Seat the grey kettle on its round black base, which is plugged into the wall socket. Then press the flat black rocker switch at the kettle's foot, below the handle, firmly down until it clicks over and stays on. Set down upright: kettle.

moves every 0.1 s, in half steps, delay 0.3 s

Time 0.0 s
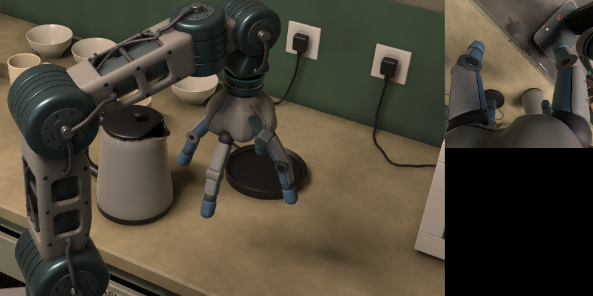C536 R516680478500600500411500546161t500407658i593500658m500593658r407500658e454632445

hold
R495500505500502500500
R490500513500504500500
R480500527500510500500
R467502544500514500500
R455502562500520500500
R446504577500524500500
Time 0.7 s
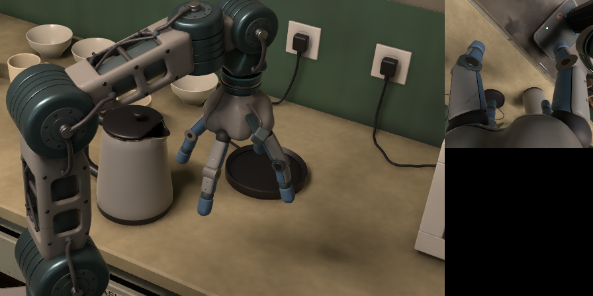C536 R514680481500600500413500550161t500407658i593500658m500593658r407500658e453632446

R441504585500528500500
R439504584500528500500
R437502584500528502500
R439502586502528502500
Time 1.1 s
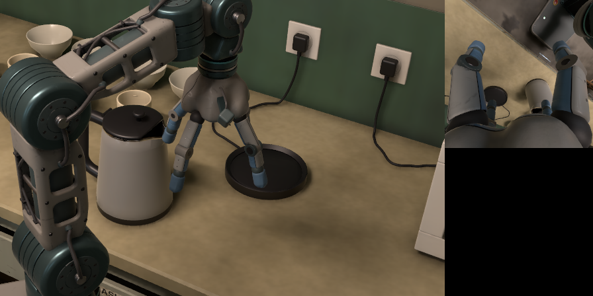C536 R504681496501600500423501564161t500407658i593500658m500593658r407500658e449632451

R439504586502528500500
R439504586500528500500
R437502584500528500500
R439504586502528500500
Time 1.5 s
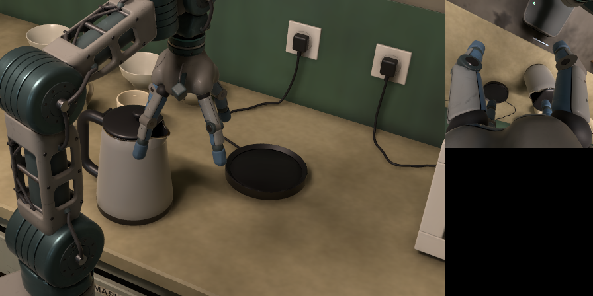C536 R491681514500600500438500578161t500407658i593500658m500593658r407500658e446632460

R439504584502528500500
R439504584500528500500
R447512575500526500500
R457526558502522500500
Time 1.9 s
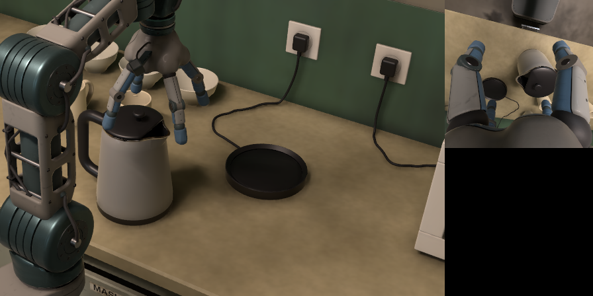C536 R478682532500600500455500589161t500407658i593500658m500593658r407500658e444633471

R473532534502514500500
R488528514
R497518504
hold
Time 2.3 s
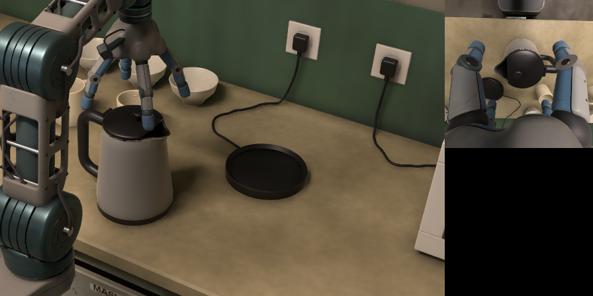C536 R469687545500600499470501595161t500407658i593500658m500593658r407500658e442633479

hold
R500502500t500501500i499500500m500499500r501500500
R500512500t500505500i495500500m500495500r505500500
R500526500
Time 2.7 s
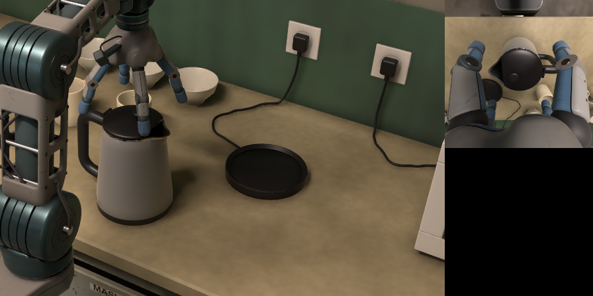C536 R469689545500600500470500595161t500407658i593500658m500593658r407500658e441633479

R500548498t500504500i496500500m500496500r504500500
R498566498t500504500i496500500m500496500r504500500
R498570498t500504500i496500500m500496500r504500500
R500562500t500504500i496500500m500496500r504500500
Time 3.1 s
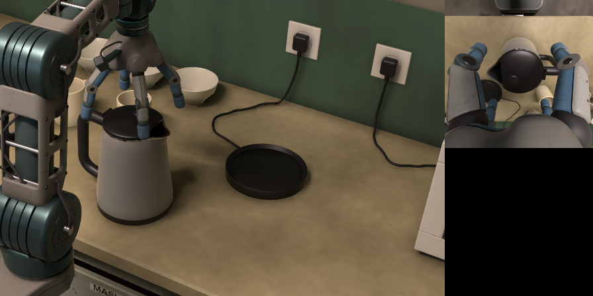C536 R469694545500600500470500595158t500412658i588500658m500588658r412500658e441633479

R500546500t500504500i496500500m500496500r504500500
R500530500t500504500i496500500m500496500r504500500
R500514500t500504500i496500500m500496500r504500500
Rt500504499i497500499m500497499r503500499
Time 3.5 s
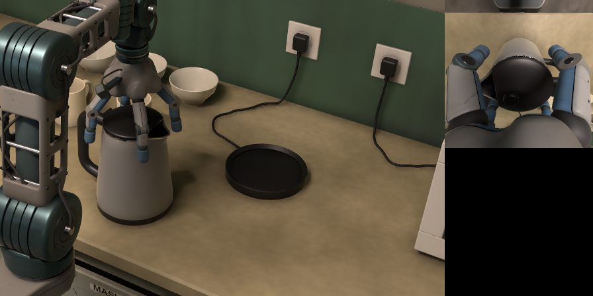C536 R469707545500600500470500595147t500417658i583500658m500583658r417500658e442633479

R500500500t500504499i497500499m500497499r503500499
Rt500504500i496500500m500496500r504500500
Rt500506500i495500500m500495500r505500500
Rt500506500i495500500m500495500r505500500
Rt500505500i495500500m500495500r505500500
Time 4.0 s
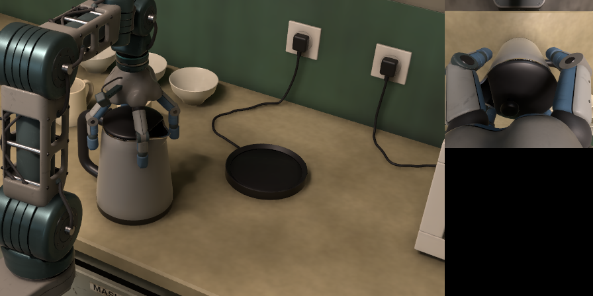C536 R469709545500600500470500595135t500424657i578500657m500578657r422500657e442633479

Rt500506500i495500500m500495500r505500500
Rt500506500i495500500m500495500r505500500
Rt500506500i495500500m500495500r505500500
Rt500500501i495500500m500499500r505500500
Rt500502500i498500500m500498500r502500500
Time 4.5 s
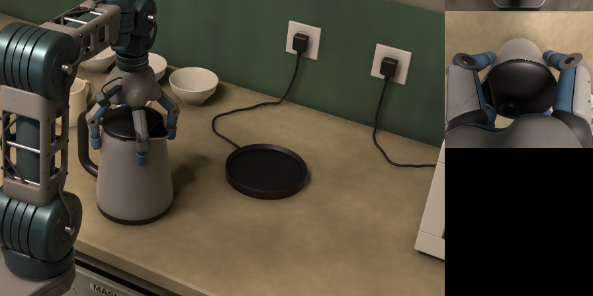C536 R469709545500600500470500595120t500432657i570500657m500571657r430500657e442633479

Rt500516500i477500500m500477500r522500500
Rt500531496i456500494m500455494r543500494
Rt500540492i442500485m500441486r558500485
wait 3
R500496500
R500482500e502484500
R500464500e502466500
R500444500e500454500
R498426498e498454498
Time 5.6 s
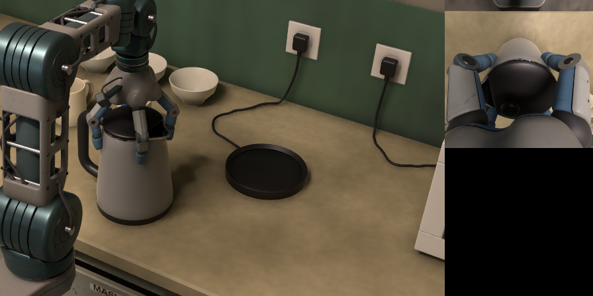C536 R469709545500600500470500595116t500435657i568500658m500569658r433500658e442632479

R498432500e499456496
R500442500e500458498
R500454498e500458498
R500464498502500502500e502458500
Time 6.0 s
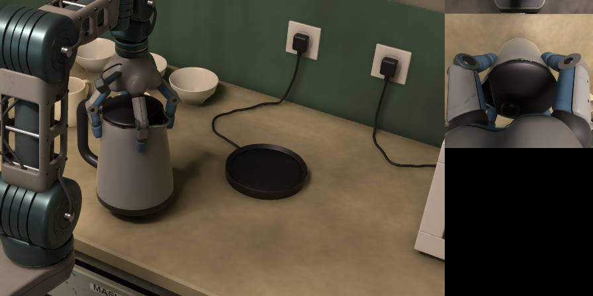C536 R469699545501600499470501595116t500435657i568500658m500569658r433500658e442623479

hold
hold
hold
hold
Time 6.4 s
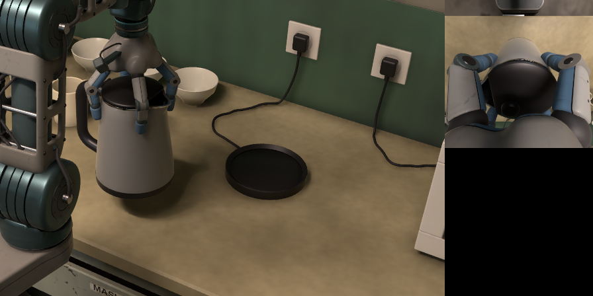C536 R469692545500600500470500595116t500435657i568500658m500569658r433500658e442615479

hold
R504490501502498500500
R512492504502494500500
R523492507502488500500
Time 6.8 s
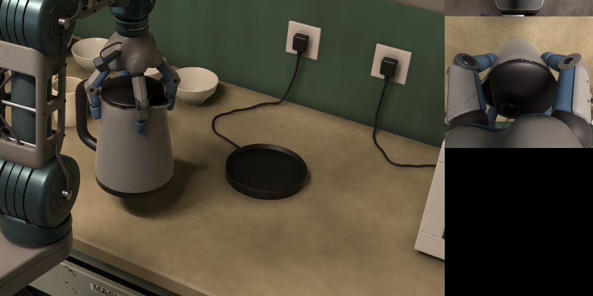C536 R469692545500600500470500595116t500435657i568500658m500569658r433500658e442616479

R533494511502482498500
R546494515503476496500
R556494518503470494500
R564496519505466493500
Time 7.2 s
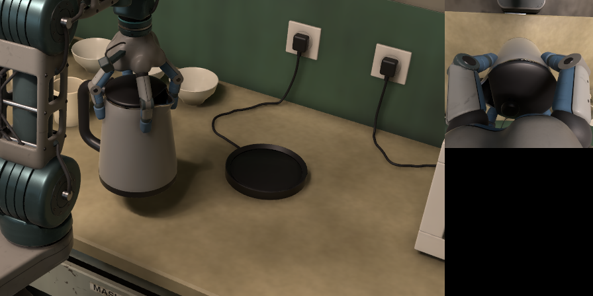C536 R472692546501600500464500593116t500435657i568500658m500569658r433500658e444616481

R566496522505464493500
R568494522505464493500
R569494524503464492500
R570496522503466492500
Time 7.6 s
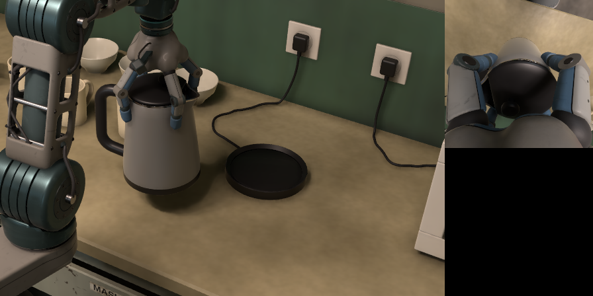C536 R485693550505600502444501583116t500435657i568500658m500569658r433500658e450618485

R568496522505466493500
R568494522505464493500
R570494522505464491500
R570494522505464491500
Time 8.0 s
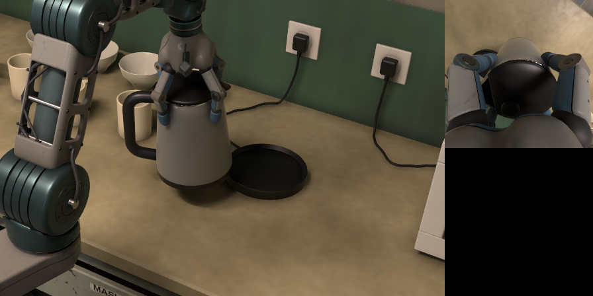C536 R499694555509599506424503565116t500435657i568500658m500569658r433500658e457622491

R568494522505464493500
R562494519503466492500
R558494518503472492500
R552494518505480495500
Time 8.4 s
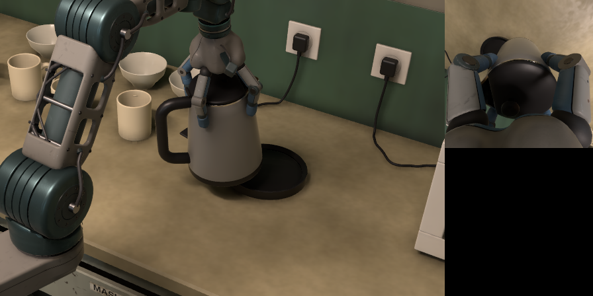C536 R514695560512599511410506542116t500435657i568500658m500569658r433500658e465627495

R546496515505488497500
R543500512502494498500
R536506513
R523512509
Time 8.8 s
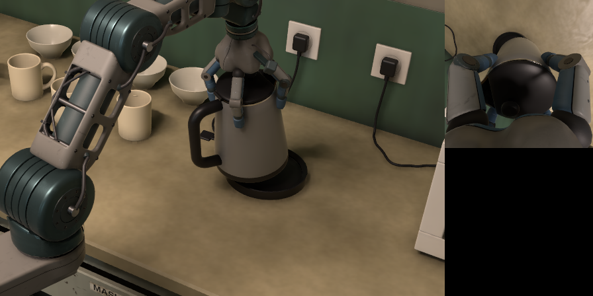C536 R526696565513598515403510524116t500435657i568500658m500569658r433500658e473634499

R510516501
R500510498
R498504498
hold
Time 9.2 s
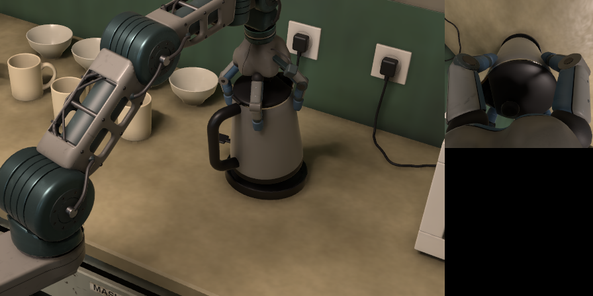C536 R533700567513598515403510523116t500435657i568500658m500569658r433500658e477639502

hold
hold
R498500498t500529496i456501492m501455492r544501492
R498498498500500498500t500510500i485500500m500484500r515500500
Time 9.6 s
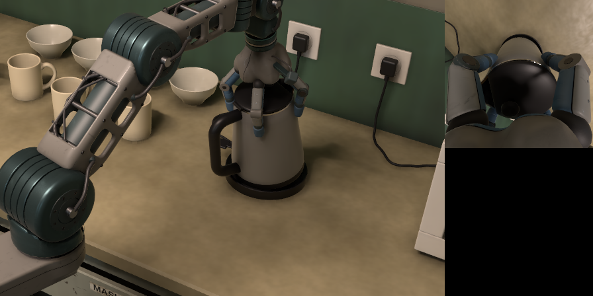C536 R533702567514598515403510523116t500435657i568500658m500569658r433500658e477639502

R500500500t500499500i501500500m500501500r499500500
R503500505502500498500t500497500i503500500m500503500r497500500
R507502507505500497500t500496500i505500500m500505500r496500500
R511506510507500495500t500482500i516500500m500517500r485500500
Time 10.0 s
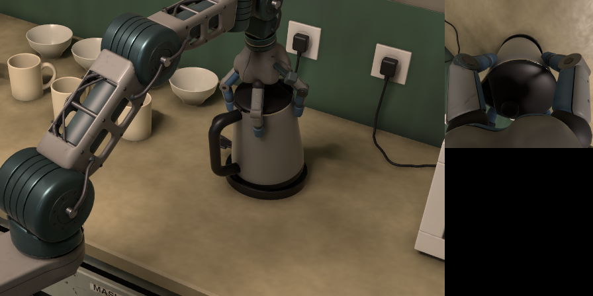C536 R533702567514598515403511523117t500434657i569500657m500570657r432500658e477639502

R510510514507500493500t500472499i523500500m500522500r475500498
R512510514507500491500t500479500m500517500r475500497
R514510514507500493500r484500497
R512508514507500493500t500500501r499500501
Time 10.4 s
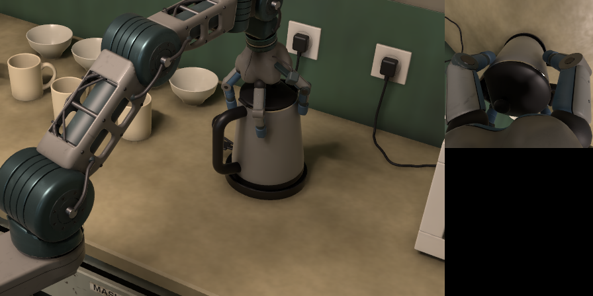C536 R535703569517597519404513523141t500421658i579500658m500581658r419500657e477639502

R510506512507500495500t500502500r506500502
R505502507505500497500
R502490502r504500501
R498476500503500496500
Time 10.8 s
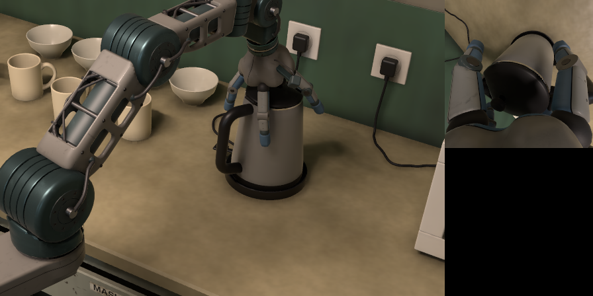C536 R538705572522595523404516524161t500405657i594500657m500594658r401500656e477639502

R492452497505502495500
R484436496505502495500
R466430499501506494500
R445438504497510493500
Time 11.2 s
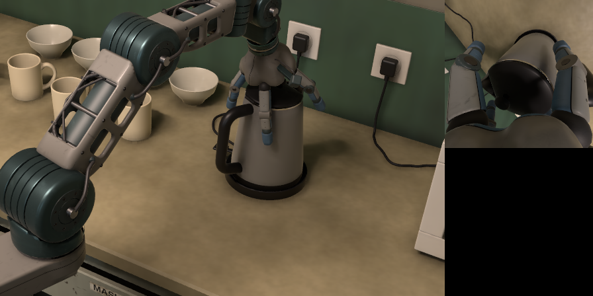C536 R538701573524594525405518524161t500407657i594500657m500594658r406500657e475637501

R418450510493512491500
R401460512491514491500
R401470512491514491500
R413476512493512493500
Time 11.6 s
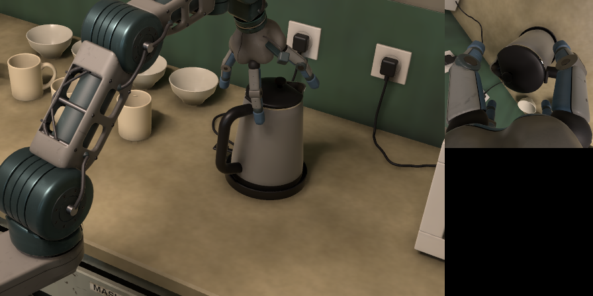C536 R530688573530592525407522530161t500407657i594500657m500594658r406500657e464630501

R440484508495510495500
R461492503
R482498501496502497500
hold
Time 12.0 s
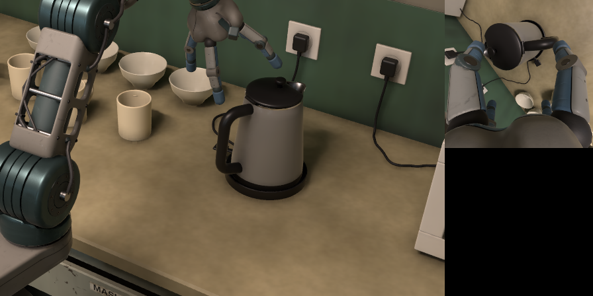C536 R512681576537591518411529536161t500407657i594500657m500594658r406500657e450627505

hold
hold
hold
Rt500506503i496500502m500497501r504500502
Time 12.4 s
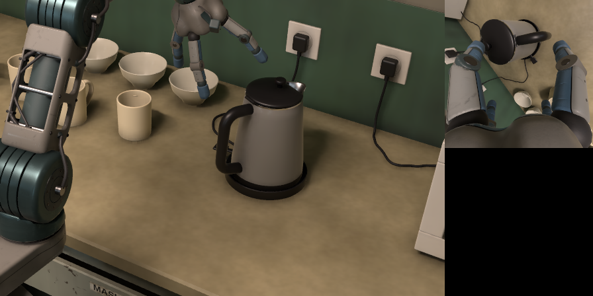C536 R508681576539591516412531537161t500407657i594500657m500594658r406500657e448627507

Rt500531510i483500507m500482507r520500508
Rt500565510i460500511m500458511r544500511
Rt500590496i446500509m500447510r555500509
Rt500594472i450500504m500451504r551500503
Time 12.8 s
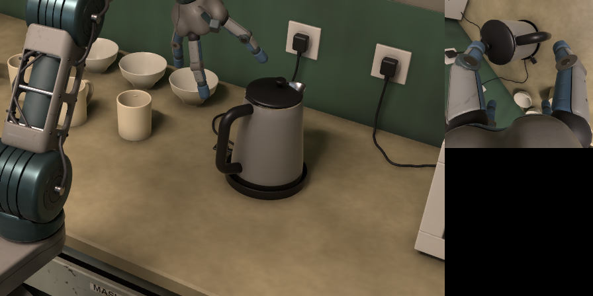C536 R509681576539591516412531537161t500410659i592500658m500592658r408500658e448627507

Rt500561473i470500500m500470500r531500500
Rt500528482m500486499r514500499
Rt500503497i495500499m500497500r505500499
Rt500498501i493500494m500483492r507500494
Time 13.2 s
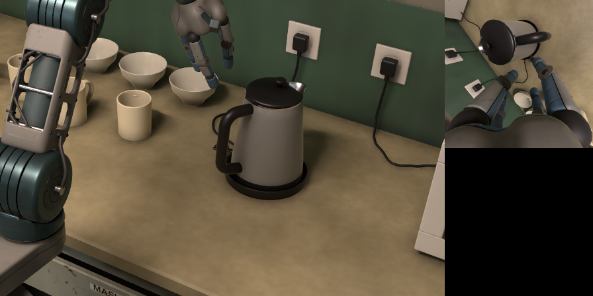C536 R509681576539591516412531537005t500515652i538500669m500538669r464500669e448627507

Rt500489506i489500480m500482479r508500479
Rt500479511i492500463m500486461r509500463
Rt500483508i497500466m500489459r501500462
Rt500487506i501500475m500493472r497500477
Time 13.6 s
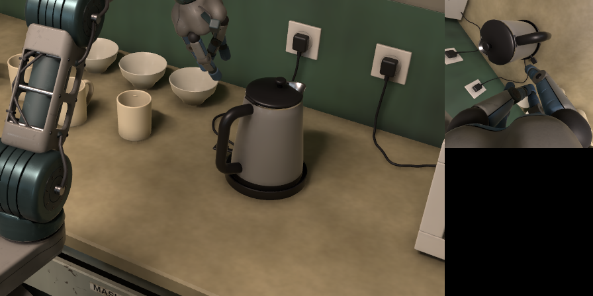C536 R509681576539591516412531537000t500521648i527500665m500531668r477500666e448627507

Ri502500490m500499485
Rt500495502i502500496m500503494r497500497
Ri501500496r499500496
R500506500500502500500t500497501i500500497m500501498
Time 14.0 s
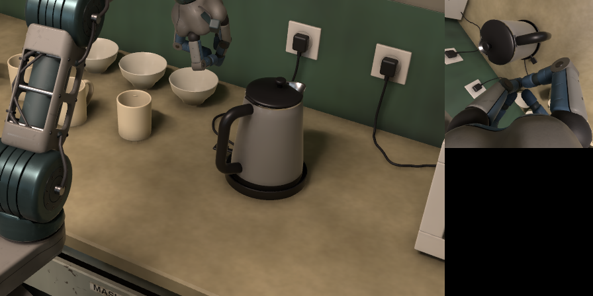C536 R509681576539591516412531537000t500504656i520500629m500520629r481500628e448627507

R501514504
R503532510498502498500m500499500
R506554517496504497500
R507574521497506495500
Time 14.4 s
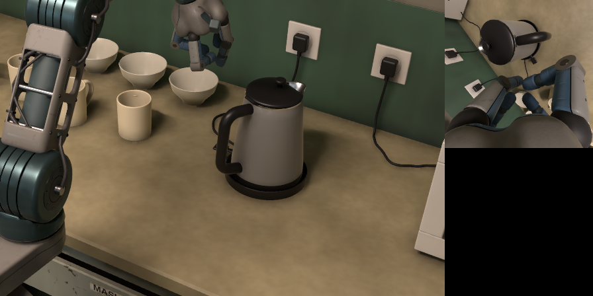C536 R509682576539591516413531538003t500500658i521500625m500522624r480500625e448627507

R508590527495506495500
R506600527495506493500
R506604527495508493500
R503604521495508493500
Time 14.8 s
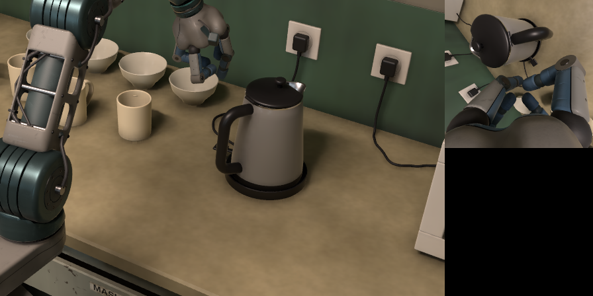C536 R510694580541590512415534540002t500500657i521500625m500521624r480500624e449632513

R502604512495506493500
R501596506497504495500
R500582502
R500566500e513524506
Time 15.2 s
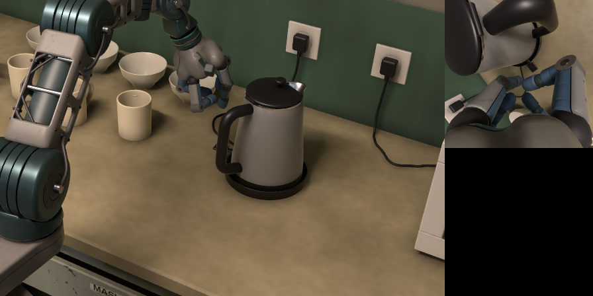C536 R511716584545589505419539543002t500500657i521500625m500521624r480500624e450642523

R500552498
R502538498
R500528500
R498520502
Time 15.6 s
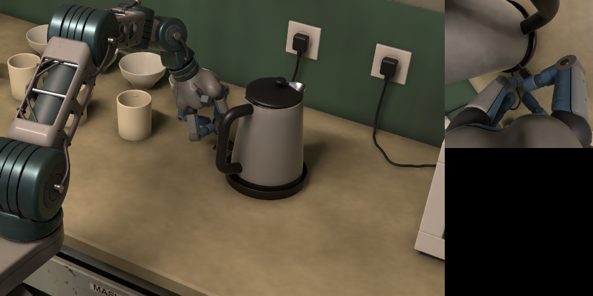C536 R511732585547588503420541543002t500500657i521500625m500521624r480500624e452648525

R500518500
R500512500t500501500
hold
R500506500
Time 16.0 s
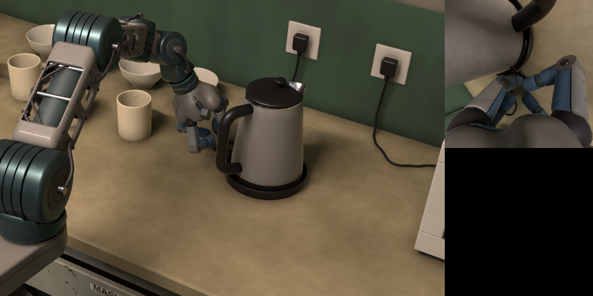C536 R511738585547588504420541544002t500500657i521500625m500521624r480500624e453650526

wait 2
R500496500
R498484500
R496460499
R488440498
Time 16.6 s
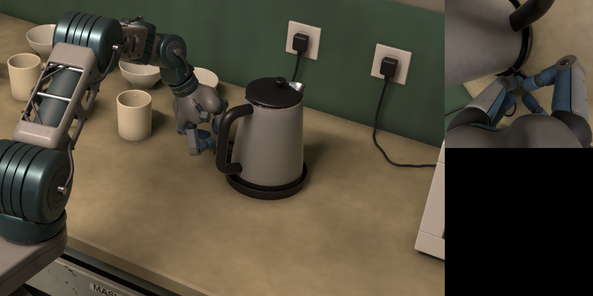C536 R511738585547588504420541544002t500500658i521500625m500521624r480500624e453649526

R474430496
R458426496
R444424494
R438424493
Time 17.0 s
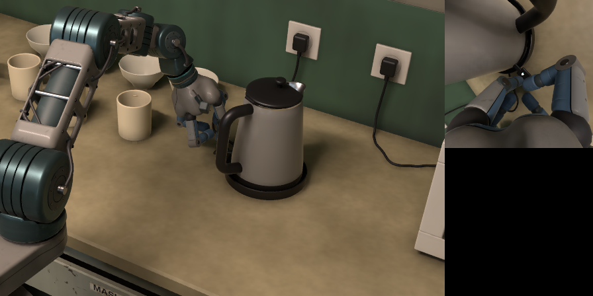C536 R510729584547588504420540543002t500500657i521500625m500521624r480500624e450644524

R440434493
R450444497
R464462497
R478476497
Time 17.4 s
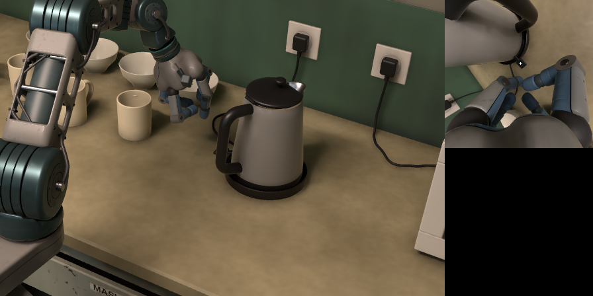C536 R498714583547588505419540543002t500500657i521500625m500521624r480500624e442635519

R490490499
hold
hold
hold
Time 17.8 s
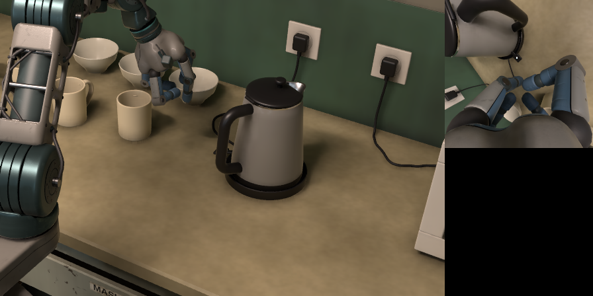C536 R491706583547588504420540543002t500500657i521500625m500521624r480500624e438633518

hold
hold
hold
hold
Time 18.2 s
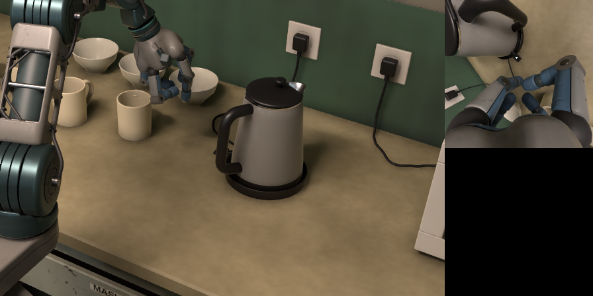C536 R491706583547588504420541543002t500500657i521500625m500521624r480500624e438633519

hold
hold
hold
hold
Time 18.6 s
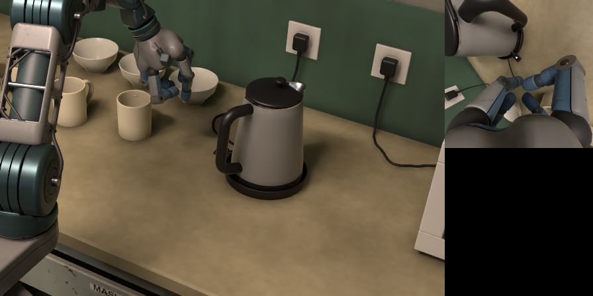C536 R491706583547588504420541543002t500500657i521500625m500521624r480500624e438633519

hold
hold
hold
hold
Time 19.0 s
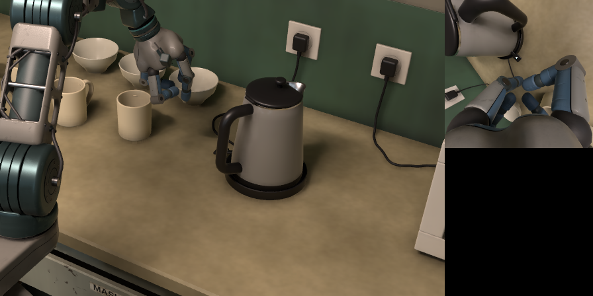C536 R491706583547588504420541543002t500500657i521500625m500521624r480500624e438633519

done
